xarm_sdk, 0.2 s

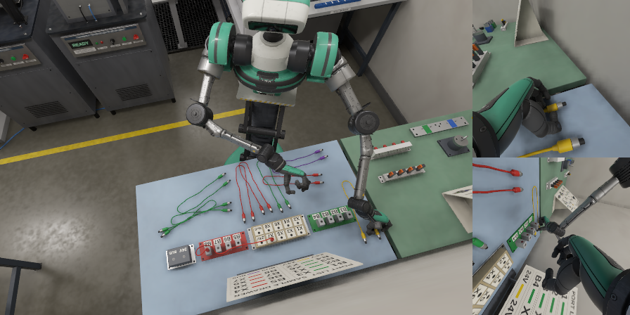R 489 205 1027, 79 37 -50, -42 91 0, 14, tips 17 26 106, 17 67 108, 6 43 74, -10 40 66, -21 39 59. L 535 591 846, 45 22 -86, 43 -90 -1, 17, tips 18 -24 106, 17 -69 107, 6 -43 74, -10 -40 66, -22 -39 60. Base. Camera 885 52 2021, -46 -12 -88, -20 98 -3
right.set_servo_cartesian([488.8, 205.5, 1027.3, 179.7, 60.3, -155.4])
right.set_gripper_position(125)
right.move_thumb(17.0, 26.3, 106.4)
right.move_index(17.4, 67.4, 107.5)
right.move_middle(5.9, 43.4, 73.7)
right.move_ring(-10.2, 40.4, 66.0)
right.move_little(-21.3, 39.4, 59.0)
left.set_servo_cartesian([534.8, 591.2, 846.3, -179.7, -30.3, 25.4])
left.set_gripper_position(151)
left.move_thumb(17.8, -24.3, 105.8)
left.move_index(17.3, -69.2, 107.3)
left.move_middle(6.5, -43.5, 74.3)
left.move_ring(-9.8, -40.1, 66.2)
left.move_little(-21.6, -38.8, 59.6)
base.move(0.0, 0.0, 0.0)

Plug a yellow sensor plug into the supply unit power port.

right.set_servo_cartesian([490.0, 206.6, 1026.3, 179.8, 60.2, -155.4])
right.move_thumb(17.2, 25.9, 106.3)
right.move_index(17.0, 67.3, 107.6)
right.move_middle(5.8, 43.5, 73.9)
right.move_ring(-10.3, 40.7, 65.2)
right.move_little(-21.3, 39.4, 58.7)
left.set_servo_cartesian([535.0, 591.4, 841.2, -179.6, -30.1, 25.3])
left.set_gripper_position(114)
left.move_thumb(16.8, -29.3, 106.8)
left.move_index(17.3, -65.2, 108.3)
left.move_middle(6.5, -43.5, 73.7)
left.move_ring(-9.8, -40.2, 66.1)
left.move_little(-20.7, -38.7, 59.2)
base.move(0.0, -0.1, 0.0)
